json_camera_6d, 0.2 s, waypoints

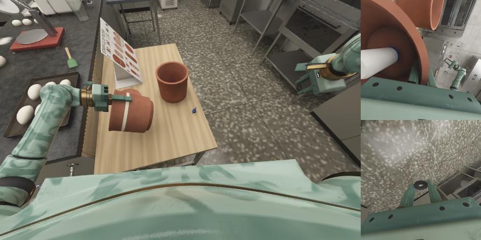R 474 -130 470, 22 12 97, -9 -99 15, 32. L -220 -82 509, 85 -2 53, 45 -49 -75, 11. Base. Camera 650, 0 -48 -88
{"right": {"position": [0.474, -0.130, 0.470], "rotation": [-0.971, 0.119, 0.205, -0.090, -0.985, 0.147], "gripper": 0.032}, "left": {"position": [-0.220, -0.082, 0.509], "rotation": [-0.270, -0.873, 0.406, 0.452, -0.488, -0.747], "gripper": 0.011}, "base": [0.000, 0.000, 0.000]}

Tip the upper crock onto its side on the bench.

{"right": {"position": [0.475, -0.129, 0.470], "rotation": [-0.972, 0.118, 0.205, -0.090, -0.985, 0.145], "gripper": 0.022}, "left": {"position": [-0.220, -0.083, 0.504], "rotation": [-0.272, -0.875, 0.400, 0.456, -0.484, -0.747], "gripper": 0.000}, "base": [0.003, 0.009, -0.012]}
